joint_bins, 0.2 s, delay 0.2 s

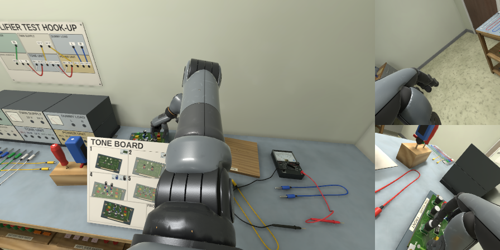R joints -15 111 -65 73 43 51 56, 288 -730 63, 6 1 -100, 99 13 7, 12, tips 17 26 123, 25 65 124, 6 44 75, -13 41 66. L joints 55 74 -22 121 72 -96 51, 555 245 383, 0 0 -100, -100 0 0, 96, tips 17 13 122, 29 -106 123, 6 -107 125, -18 -107 121. Torso joints 686. Base. Head -83 35. Camera 59 -83 608, 10 -81 -58, -99 -12 0

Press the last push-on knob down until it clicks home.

127 154 120 147 141 135 126 37 128 128 128 128 127 128 128 128 128 128 128 128 126 129 129 128 129 129 127 255 128 128 128 128 128 128 128 128 128 128 128 128 128 128 128 128 128 128
